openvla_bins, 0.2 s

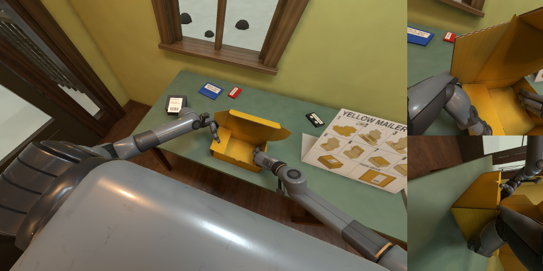R 299 106 713, 31 -19 93, -90 -37 22, 12, tips 17 29 123, 24 58 124, 6 58 124, -13 57 121. L 99 -6 731, 60 76 25, -43 57 -70, 96, tips 18 11 121, 29 -106 123, 6 -107 124, -18 -107 121. Base. Head 21 60. Camera 696, 0 -50 -87

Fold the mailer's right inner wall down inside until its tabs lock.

137 129 121 120 135 135 37 128 130 128 128 133 128 128 132 128 127 134 128 128 128 128 128 128 128 230 128 128 128 128 128 128 128 128 128 128 128 128 128 128 128 128 128
